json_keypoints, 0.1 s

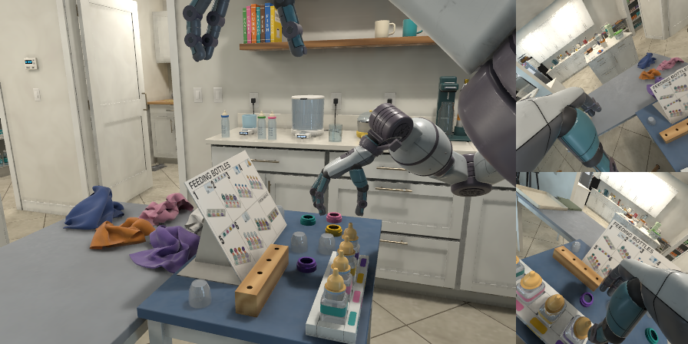R 615 -222 177, 1 1 -100, 99 13 1, 74, tips 21 9 153, 30 104 155, 6 104 155. L 715 214 568, 0 0 -100, -100 0 0, 119, tips 22 14 152, 30 -130 154, 6 -130 154. Base. Camera 529 785 535, 29 -93 -25, -96 -29 -2
{"right": {"points": [614.1, -223.0, 296.6, 568.1, -227.6, 176.2, 661.8, -215.5, 177.0], "thumb": [21.2, 8.9, 153.3], "index": [30.1, 103.7, 154.8], "middle": [5.8, 103.9, 154.6]}, "left": {"points": [715.3, 213.5, 687.6, 645.7, 213.5, 567.6, 784.7, 213.6, 567.5], "thumb": [21.6, 13.5, 151.9], "index": [29.9, -129.7, 153.6], "middle": [5.8, -130.2, 154.5]}, "base": [0.0, 0.0, 0.000]}

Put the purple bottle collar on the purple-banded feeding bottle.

{"right": {"points": [646.2, -226.1, 286.6, 600.8, -242.4, 166.4, 691.3, -206.4, 166.8], "thumb": [21.2, 8.7, 153.2], "index": [30.1, 105.8, 154.8], "middle": [5.8, 106.6, 154.6]}, "left": {"points": [715.6, 213.0, 687.5, 646.0, 212.9, 567.6, 785.0, 213.1, 567.5]}, "base": [-0.1, 0.1, 0.000]}
